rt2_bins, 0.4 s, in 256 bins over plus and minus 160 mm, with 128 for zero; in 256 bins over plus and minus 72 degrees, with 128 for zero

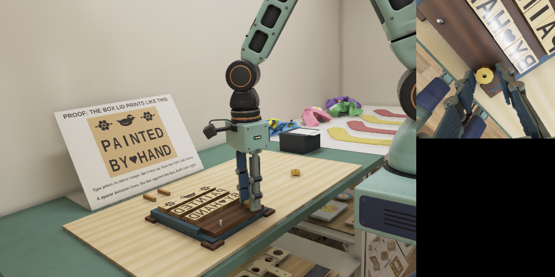R 345 148 59, 1 0 -100, 92 -39 0, 37. Base. Camera -134 728 379, 70 -68 -22, -71 -70 -8

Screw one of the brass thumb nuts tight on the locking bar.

0 128 128 128 128 128 214 186 128 128 128
